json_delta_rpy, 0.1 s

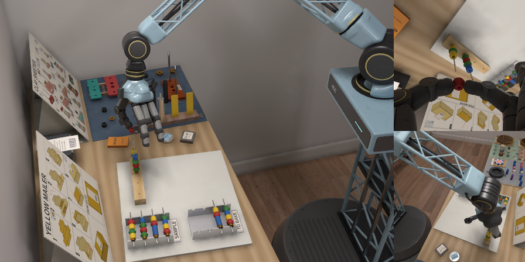R 847 -61 184, 13 28 -95, -64 76 14, 14, tips 0 -21 158, 30 99 175, 0 17 160, -30 95 177. Camera 841 1237 1228, -12 -76 -63, -99 16 0

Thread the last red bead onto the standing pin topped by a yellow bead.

{"arm": {"position": {"x": 0.2, "y": -0.3, "z": -5.3}, "grip": 0.00}}
